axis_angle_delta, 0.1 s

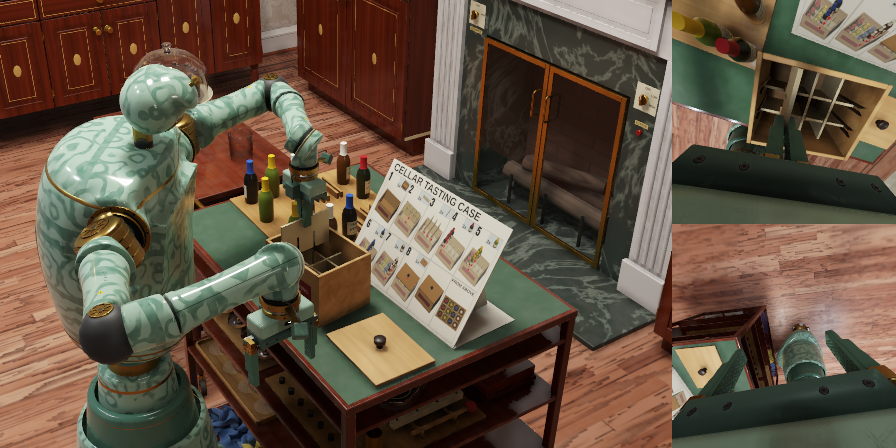R 420 -382 1040, 0 0 -100, -72 -70 0, 110. L 381 225 972, 0 0 -100, 70 -71 0, 4. Base. Camera 635 -1608 2072, -8 85 -51, 100 10 0

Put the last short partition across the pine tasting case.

right position: 0.0 0.0 0.0
left position: 0.0 0.0 -1.5; rotation: -0.85 -0.51 -0.10 0.1; gripper: 0.0
base: 0.0 0.0 0.0
